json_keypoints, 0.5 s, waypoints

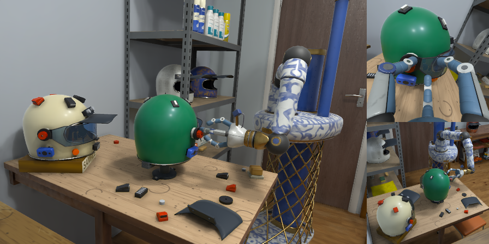R 583 3 202, 34 -94 0, -91 -33 -26, 46, tips 0 -34 147, 26 15 147, -26 15 147. Base. Camera 1253 650 429, -63 -74 -21, -77 64 5
{"arm": {"points": [542.1, 116.3, 201.7, 612.9, 14.4, 210.8, 552.8, -7.4, 193.3], "thumb": [0.0, -33.6, 147.5], "index": [26.1, 15.0, 146.8], "middle": [-25.8, 14.6, 146.6]}, "base": [0.0, 0.0, 0.000]}

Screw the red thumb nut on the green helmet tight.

{"arm": {"points": [559.6, 123.7, 172.1, 628.9, 21.1, 180.3, 571.4, 0.4, 164.5], "thumb": [0.0, -29.3, 146.5], "index": [25.6, 15.1, 145.9], "middle": [-25.0, 14.6, 146.2]}, "base": [0.1, -0.2, -0.001]}
